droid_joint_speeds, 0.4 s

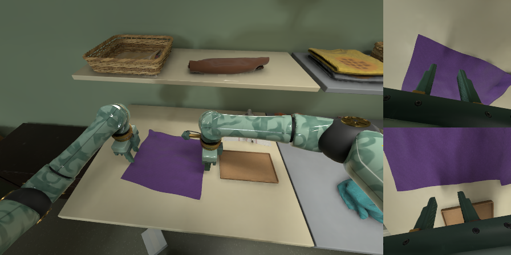R joints 82 13 -101 86 105 -91 12, 453 -22 886, 0 0 -100, 100 1 0, 41. L joints 34 34 -28 100 97 -139 -6, 458 279 890, 1 0 -100, 100 0 1, 41. Torso joints 367. Base. Head 6 46. Camera 136 8 1405, 69 7 -72, 10 -99 0

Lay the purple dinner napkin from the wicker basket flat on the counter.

[-0.05, -0.09, 0.01, -0.23, -0.01, 0.03, -0.02, 0.63, 0.10, -0.15, 0.04, -0.33, -0.23, 0.12, -0.41, 0.63, 0.000, 0.000, 0.000, 0.000, 0.00, 0.00]
